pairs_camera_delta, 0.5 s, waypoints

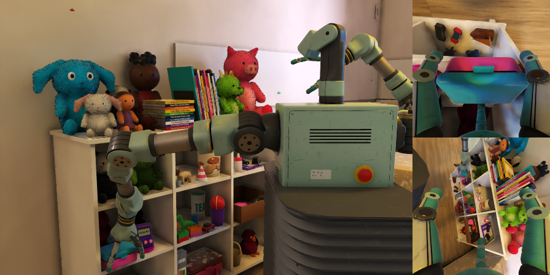R 373 -215 1374, -84 51 18, -10 -48 87, 142, tips 0 -82 147, 71 41 147, -71 41 147. L -321 439 1365, -22 91 35, -26 29 -92, 142, tips 0 82 146, 71 -41 146, -71 -41 147. Camera 657, -1 -99 -14

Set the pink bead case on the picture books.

R: position x=+0 y=+0 z=+0 rotation rx=+0.1 ry=+0.0 rz=+0.0 | L: position x=-3 y=+3 z=+1 rotation rx=+0.0 ry=+0.0 rz=-0.1 thumb thumb_x=+0 thumb_y=-1 thumb_z=+0 index index_x=+0 index_y=+0 index_z=+0 middle middle_x=+1 middle_y=+0 middle_z=+0
